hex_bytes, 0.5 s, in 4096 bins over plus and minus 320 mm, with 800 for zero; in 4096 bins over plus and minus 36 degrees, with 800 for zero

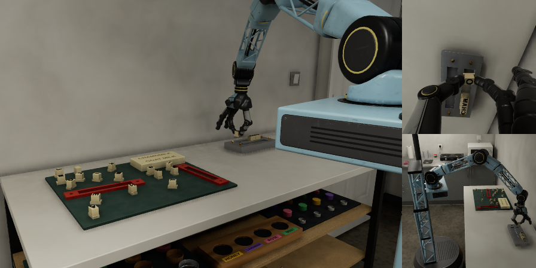R 179 304 1491, -3 100 3, -69 -4 72, 18, tips 0 -21 176, 30 101 173, 0 20 178, -30 100 174. Base. Camera 395, 0 21 98, 100 -2 0

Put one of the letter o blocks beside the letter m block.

67380380D7F77EE90EFB1800800800800800800800800800800800800800800800
